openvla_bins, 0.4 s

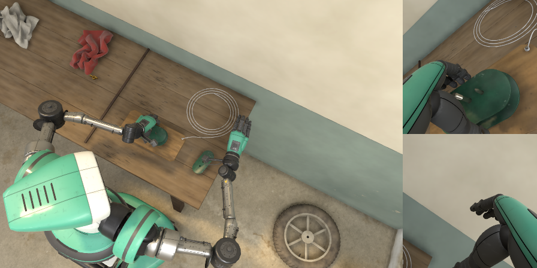R 154 -22 1670, 22 -46 86, 22 -84 -50, 96, tips 15 -12 123, 21 105 124, 4 106 125, -13 106 122, -28 104 102. L -226 -11 1758, -1 36 93, -48 82 -32, 89, tips 15 5 124, 21 -99 125, 4 -98 125, -13 -99 122, -28 -99 105. Base. Camera 1776, 3 -34 -94

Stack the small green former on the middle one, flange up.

103 129 151 101 121 91 230 128 134 129 128 125 129 128 124 128 128 122 128 127 124 130 121 99 86 137 134 129 236 128 128 128 128 128 128 128 128 128 128 128 128 128 128 128 128 128 128
